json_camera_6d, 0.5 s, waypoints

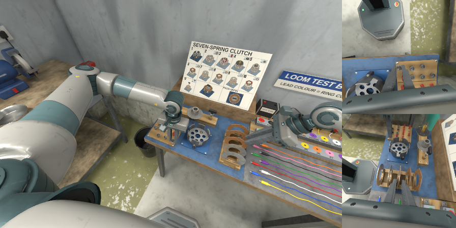R 348 115 594, -45 43 78, 43 -67 61, 18. L 11 131 693, 0 68 73, -94 -25 23, 19. Base. Camera 633, 0 -68 -74
{"right": {"position": [0.348, 0.115, 0.594], "rotation": [-0.783, -0.610, -0.117, 0.428, -0.666, 0.611], "gripper": 0.018}, "left": {"position": [0.011, 0.131, 0.693], "rotation": [-0.346, 0.690, -0.636, -0.938, -0.253, 0.235], "gripper": 0.019}, "base": [0.000, 0.000, 0.000]}

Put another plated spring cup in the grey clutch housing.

{"right": {"position": [0.348, 0.115, 0.594], "rotation": [-0.783, -0.610, -0.117, 0.428, -0.666, 0.611], "gripper": 0.018}, "left": {"position": [0.050, 0.088, 0.643], "rotation": [-0.345, 0.690, -0.636, -0.938, -0.253, 0.235], "gripper": 0.010}, "base": [0.000, 0.000, 0.000]}
